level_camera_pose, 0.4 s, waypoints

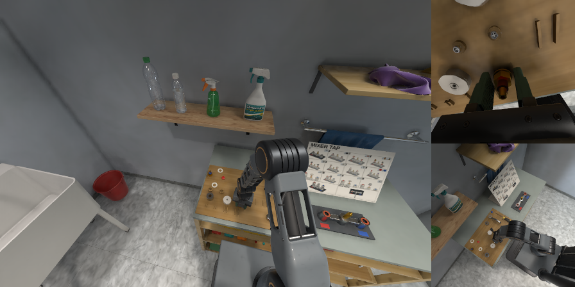R 140 771 355, 0 100 -1, 94 0 -35, 34. Base. Camera 808, 0 68 74, 100 0 0
R535693339500600499594500465034 B500500500

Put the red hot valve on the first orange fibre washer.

R535694339500600500594500465013
